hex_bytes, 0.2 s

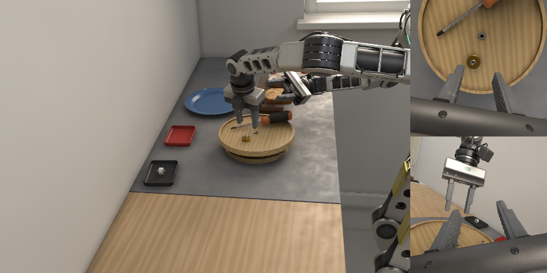R 171 659 1397, -76 -24 -60, -42 -51 75, 54. L 75 699 1275, 8 98 19, 81 5 -58, 44. Base. Camera 1686, -4 50 86, 100 7 0

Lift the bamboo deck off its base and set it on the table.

7DC83D828A5C99B59C89877F8C379E7A9748BCEA14800800800
